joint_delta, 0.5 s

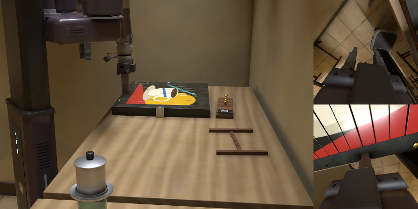R joints -52 59 38 64 0 18 97, 313 132 52, 0 0 -100, -70 -71 0, 0. L joints 46 22 45 116 -1 -3 -44, 228 361 175, 0 0 -100, 0 -100 0, 50. Torso joints 890. Base. Camera -529 -1384 456, 53 80 -26, 83 -55 0

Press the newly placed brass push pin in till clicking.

R528421517561500501472515 L498497500503503500499500 B500500500
